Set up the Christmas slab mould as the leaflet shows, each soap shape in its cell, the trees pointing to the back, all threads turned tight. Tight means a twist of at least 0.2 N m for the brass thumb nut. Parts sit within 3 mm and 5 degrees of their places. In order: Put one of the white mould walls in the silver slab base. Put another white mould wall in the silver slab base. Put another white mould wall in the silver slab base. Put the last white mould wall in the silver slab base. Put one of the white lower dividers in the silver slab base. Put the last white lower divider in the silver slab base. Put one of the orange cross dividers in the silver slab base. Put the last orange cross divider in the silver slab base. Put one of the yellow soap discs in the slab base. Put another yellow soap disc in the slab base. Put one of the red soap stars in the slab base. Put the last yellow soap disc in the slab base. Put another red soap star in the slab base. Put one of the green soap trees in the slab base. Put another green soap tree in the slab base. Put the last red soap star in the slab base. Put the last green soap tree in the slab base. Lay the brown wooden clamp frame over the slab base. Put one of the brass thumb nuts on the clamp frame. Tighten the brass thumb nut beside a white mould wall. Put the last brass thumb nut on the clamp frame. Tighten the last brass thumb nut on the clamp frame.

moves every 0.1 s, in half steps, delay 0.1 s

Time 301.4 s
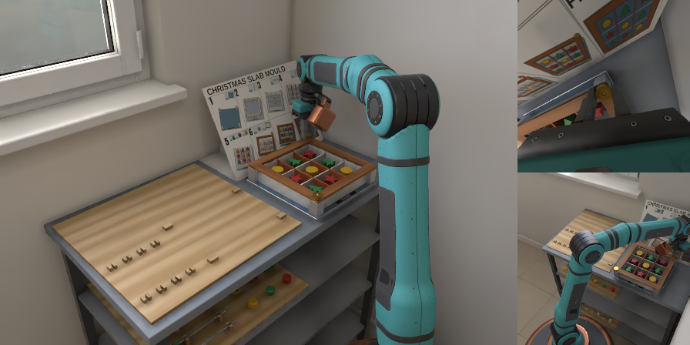C530 R541669598500600499588500547035

R501496498502386501500
R501496498502376501500
R501496498501374498500
R499496497501374498500
R501496496501374498500
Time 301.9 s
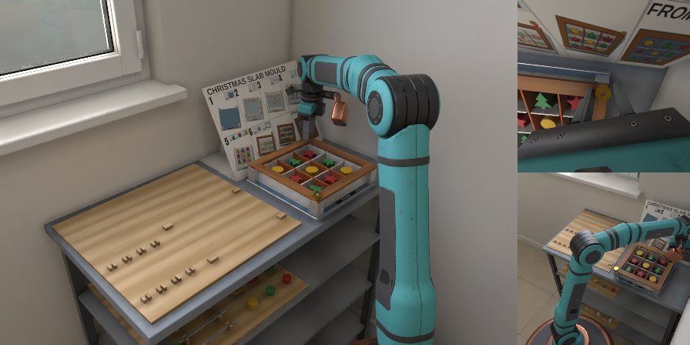C530 R541669599500600499534501594034

R501498496500374500500
R502498497500374500500
R501498498500374500500
R501496498502374501500
R501496498502380501500
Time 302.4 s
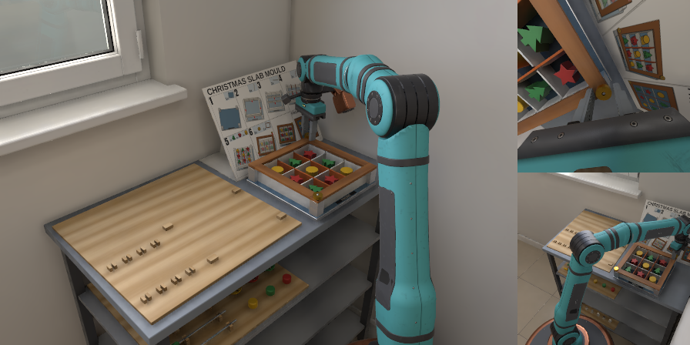C530 R541669598501600499444501583034

R501496498502416501500
R501496498500456500500
hold
hold
hold
